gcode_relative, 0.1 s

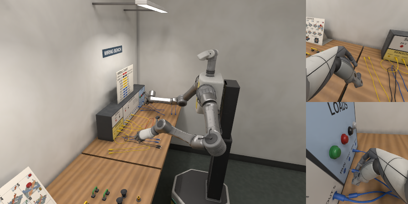R 744 -496 54, 58 11 -81, -5 -98 -17, 0, tips 18 40 122, 20 62 124, 7 48 68, -11 46 60. L 483 397 184, 35 -49 -80, -82 -57 0, 12, tips 16 -31 122, 18 -71 123, 7 -47 80, -11 -43 71. Base. Camera 122 1511 932, 23 -90 -37, -97 -25 2

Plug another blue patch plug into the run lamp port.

T1 M100 (thumb) -1.0 -3.0 2.0
T1 M100 (index) -0.9 4.0 2.0
T2 G91 G1 X0.0 Y0.0 Z0.0 A0.0 B0.0 C0.0 S12.2
